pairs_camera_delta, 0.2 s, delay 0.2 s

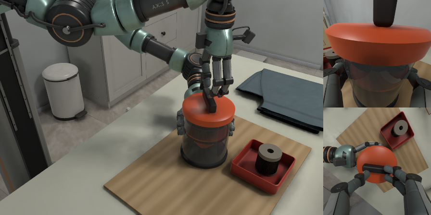R 116 -48 693, -1 82 57, 28 55 -79, 31, tips 0 -25 146, 12 23 146, -12 23 146. L 114 55 772, 5 76 -65, -100 3 -4, 111, tips 0 65 146, 12 -63 147, -12 -63 147. Base. Camera 1372, 0 -82 -57

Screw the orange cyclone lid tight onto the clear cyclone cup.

R: position x=+0 y=+0 z=+1 rotation rx=+0.4 ry=-39.5 rz=-27.7 grip=+1 thumb thumb_x=+0 thumb_y=+0 thumb_z=+0 index index_x=+0 index_y=+1 index_z=+0 middle middle_x=+0 middle_y=+1 middle_z=+0 | L: position x=+0 y=+0 z=+0 grip=-15 thumb thumb_x=+0 thumb_y=-34 thumb_z=+1 index index_x=+0 index_y=+29 index_z=+2 middle middle_x=+0 middle_y=+31 middle_z=+2 | base forward=+0 left=+0 turn_left=+0.0
